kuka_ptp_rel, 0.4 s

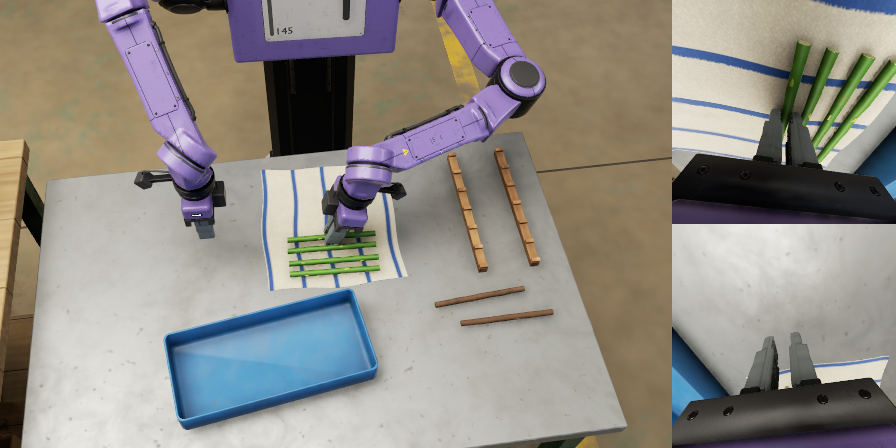R joints 146 18 14 105 -16 -55 -51, 498 -232 82, 0 0 -100, -100 1 0, 18. L joints 73 28 99 95 -70 -92 2, 496 1 20, 0 -29 -96, 100 0 0, 11. Torso joints 669. Base. Camera 1252 -78 1209, -55 6 -84, 10 99 1

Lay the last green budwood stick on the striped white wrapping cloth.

R: PTP_REL {A1 -1.65, A2 -1.29, A3 1.19, A4 -2.02, A5 0.83, A6 -0.50, A7 0.60}
L: PTP_REL {A1 0.02, A2 -0.03, A3 -0.02, A4 -0.21, A5 0.08, A6 0.03, A7 -0.21}
L: GRIP(26.4)
